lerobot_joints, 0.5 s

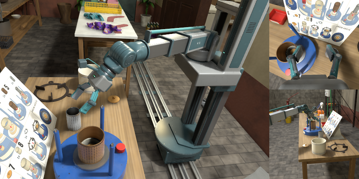R joints -39 96 140 143 -15 -53 -158, 774 525 205, 66 26 -70, 37 -93 0, 76. Torso joints 593. Camera 723 1082 637, -21 -81 -55, -98 18 10
{"j1.pos": -39.0, "j2.pos": 96.3, "j3.pos": 139.6, "j4.pos": 143.2, "j5.pos": -15.1, "j6.pos": -53.3, "j7.pos": -158.5, "grip.pos": 79, "t1.pos": 593.3}

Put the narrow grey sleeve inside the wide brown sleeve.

{"j1.pos": -31.9, "j2.pos": 92.6, "j3.pos": 123.5, "j4.pos": 127.0, "j5.pos": -11.4, "j6.pos": -48.5, "j7.pos": -163.8, "grip.pos": 79, "t1.pos": 593.3}
